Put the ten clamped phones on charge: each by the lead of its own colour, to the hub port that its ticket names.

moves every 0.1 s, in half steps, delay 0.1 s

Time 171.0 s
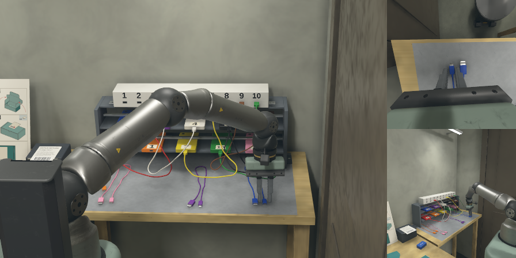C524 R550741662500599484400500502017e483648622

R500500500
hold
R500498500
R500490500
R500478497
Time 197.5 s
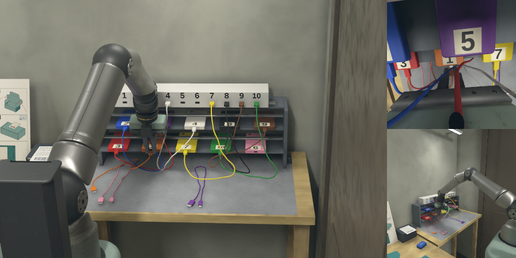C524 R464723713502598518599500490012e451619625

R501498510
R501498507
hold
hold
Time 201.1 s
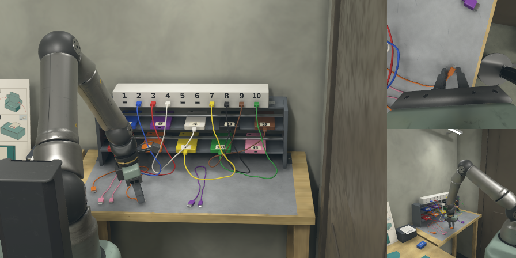C524 R458740669521598503516500401023e420609622

hold
R500498500
R500486500
R500474500
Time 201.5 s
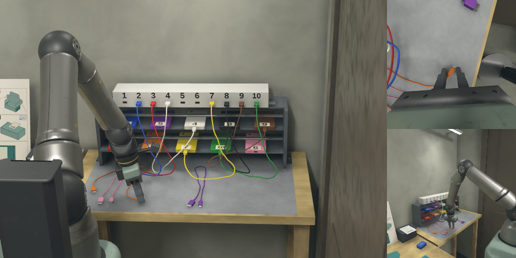C524 R458740669521598503516499401023e420609621

R500468500
R500472500
R500482500
hold
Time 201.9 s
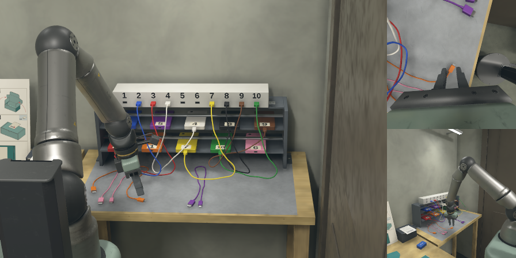C524 R458734669521598503517500401023e420605618

hold
hold
R501500501501514499496
R500500503501532499500
R499502501500556497500
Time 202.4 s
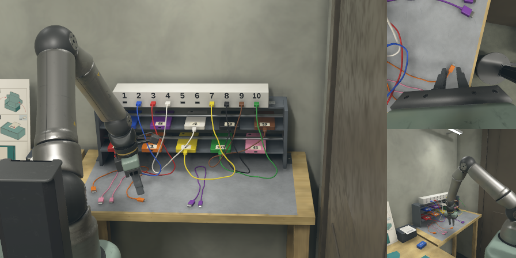C524 R458733669521598503512500401022e419605618

R499504501499572496500
R497504503499562496500
R499502501500544497500
R500500500499522499500
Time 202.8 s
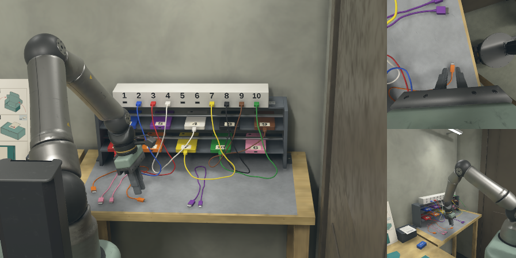C524 R458734670523597492467500405019e411611622

R500500500500506500500
hold
R501500499
R500504500
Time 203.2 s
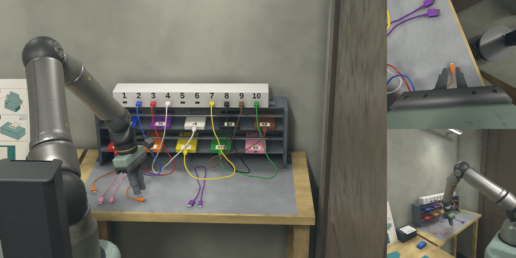C524 R457734670522597490458500409019e410612622

R499516499507500496500
R497528500516502494500
R497528500513500496500
R499524499
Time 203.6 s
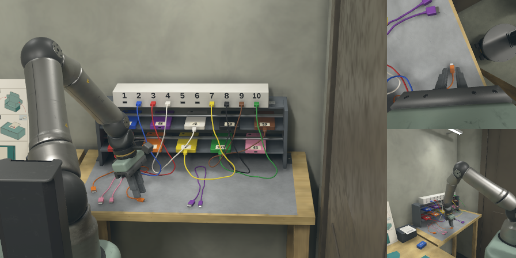C524 R457737669524597496457507410019e409613622

R500514500
R499506501500500500481
hold
hold
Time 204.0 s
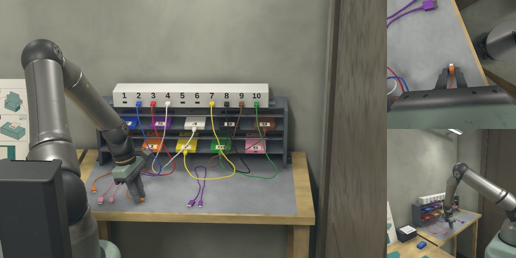C524 R457741669525597498458509410019e409614624

hold
hold
hold
R500498500
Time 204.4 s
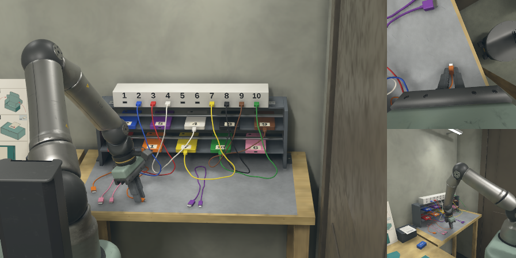C524 R457741669525597498458509410011e409615624

R500490500
R500478500
R501458501500492500500
R501440507500482500500
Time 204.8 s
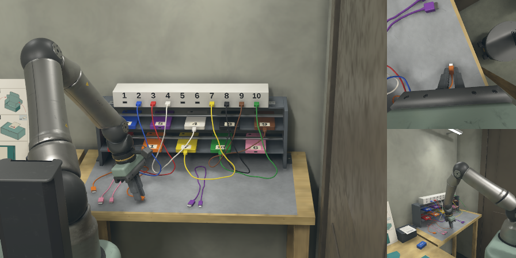C524 R457738669525597498458509410011e408613622

R503428516497458500500
R506422527496434498500
R507418534496416498500
R506422540496404501500
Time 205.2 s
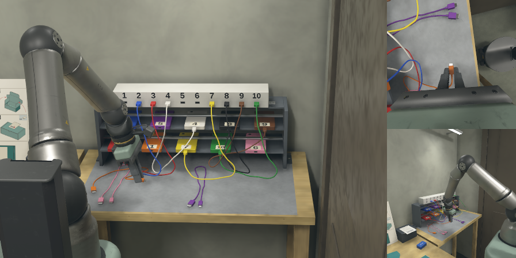C524 R458723673525597504488507401011e412602615

R509440546494400500500
R509462549496400498500
R507484553497400497500
R511502557499402496500
